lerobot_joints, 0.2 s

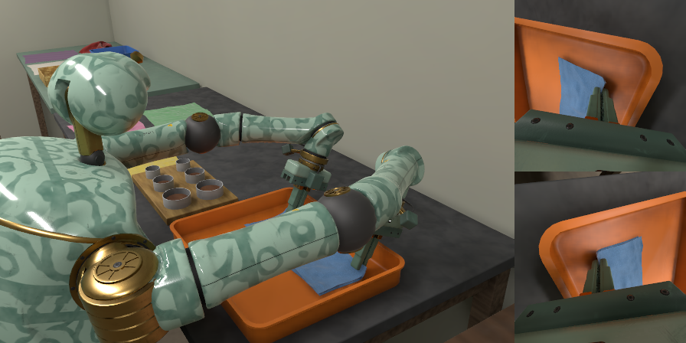R joints 118 13 -110 49 -104 128 -100, 621 -146 28, -43 1 -90, -90 2 43, 2. L joints 114 3 -102 36 -116 138 -110, 626 102 29, -44 0 -90, 90 -3 -44, 2. Torso joints 124. Base. Camera 54 -745 606, 45 79 -41, 86 -51 -4
{"right_j1.pos": 118.3, "right_j2.pos": 12.6, "right_j3.pos": -109.7, "right_j4.pos": 48.8, "right_j5.pos": -103.8, "right_j6.pos": 128.3, "right_j7.pos": -100.3, "right_grip.pos": 2, "left_j1.pos": 114.3, "left_j2.pos": 3.3, "left_j3.pos": -102.3, "left_j4.pos": 36.5, "left_j5.pos": -116.4, "left_j6.pos": 138.0, "left_j7.pos": -110.1, "left_grip.pos": 2, "t1.pos": 123.7, "forward.pos": 0.0, "left.pos": 0.0, "turn_left.pos": 0.0}

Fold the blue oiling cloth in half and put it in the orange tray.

{"right_j1.pos": 118.1, "right_j2.pos": 12.2, "right_j3.pos": -110.1, "right_j4.pos": 47.7, "right_j5.pos": -103.6, "right_j6.pos": 129.1, "right_j7.pos": -101.6, "right_grip.pos": 21, "left_j1.pos": 114.3, "left_j2.pos": 3.3, "left_j3.pos": -102.3, "left_j4.pos": 36.4, "left_j5.pos": -116.4, "left_j6.pos": 138.0, "left_j7.pos": -110.2, "left_grip.pos": 22, "t1.pos": 123.7, "forward.pos": 0.0, "left.pos": -0.2, "turn_left.pos": 0.0}
